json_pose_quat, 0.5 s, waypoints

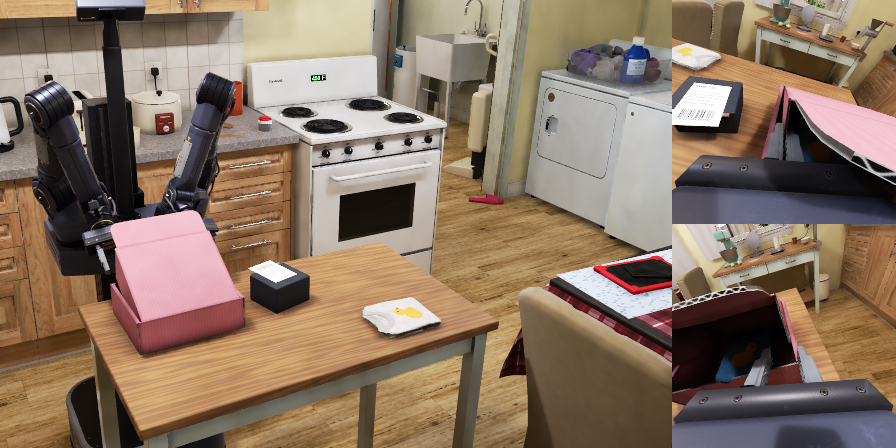R 404 -136 125, 90 0 -43, -7 -99 -15, 37. L 453 91 125, 90 3 -43, 11 -98 15, 3. Base. Camera 2094 -494 943, -79 47 -38, 50 87 3
{"right": {"position": [0.404, -0.136, 0.125], "rotation": [0.046, -0.843, 0.069, -0.531], "gripper": 0.037}, "left": {"position": [0.453, 0.091, 0.125], "rotation": [0.035, 0.842, 0.086, 0.531], "gripper": 0.003}, "base": [0.000, 0.000, 0.000]}

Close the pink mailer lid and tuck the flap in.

{"left": {"position": [0.478, 0.090, 0.125], "rotation": [0.037, 0.841, 0.087, 0.532], "gripper": 0.005}, "base": [-0.024, 0.000, 0.000]}
